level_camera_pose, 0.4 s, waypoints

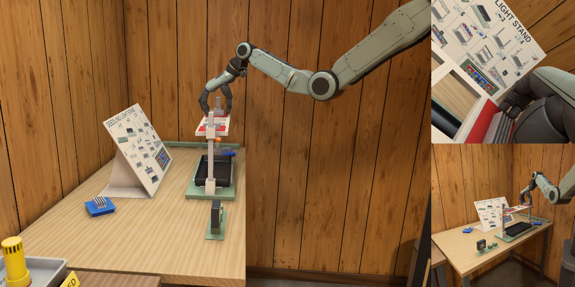R 9 233 1363, 5 98 21, -100 3 8, 68, tips 20 13 149, 27 99 150, 5 99 150, -17 100 146. Base. Camera 489, 0 27 96, 100 -1 0
R502558591505598521400503508068t500500500i500500500m500500500r500500500 B500500500

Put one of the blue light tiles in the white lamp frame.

R503550590506598521401503510071t500497500i500503500m500503500r500503500
